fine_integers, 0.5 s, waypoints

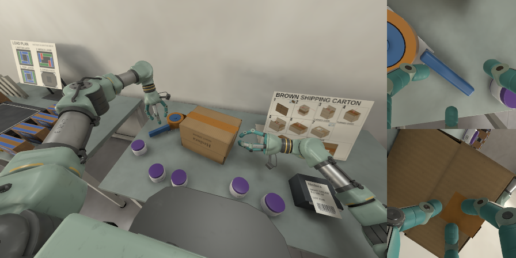R 523 -102 132, 13 96 -24, 3 24 97, 28, tips 0 -22 147, 19 11 147, -19 11 146. L 588 341 124, -18 -20 -96, -84 -48 26, 73, tips 0 51 147, 33 -19 147, -38 -22 147. Base. Head 14 45. Camera 105 20 591, 68 17 -71, 25 -97 0
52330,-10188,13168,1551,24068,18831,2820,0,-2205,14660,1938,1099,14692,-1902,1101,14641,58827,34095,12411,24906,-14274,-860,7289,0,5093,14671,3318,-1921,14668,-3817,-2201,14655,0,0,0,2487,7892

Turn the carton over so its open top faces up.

52344,-10153,13177,1552,24069,18833,2830,0,-2162,14657,1913,1098,14690,-1926,1106,14647,59463,31475,12800,18529,-19093,3783,4504,0,3571,14627,2524,-1433,14518,-2717,-1593,14508,-3,-8,-4,2485,7891
